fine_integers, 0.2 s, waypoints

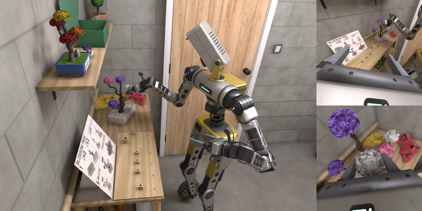R 368 -524 268, 41 -75 -52, -88 -47 -3, 70. L 327 274 384, 35 -92 -19, -91 -28 -31, 110. Base. Camera 861 902 1034, -39 -77 -51, -90 43 3
36836,-52431,26838,20372,-12433,11591,7042,32654,27436,38430,15002,-14364,15487,11000,0,0,0

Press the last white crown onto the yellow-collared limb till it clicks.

36431,-52084,26203,20113,-12386,12005,6045,32694,27412,38442,15005,-14364,15485,11000,0,-2,-1
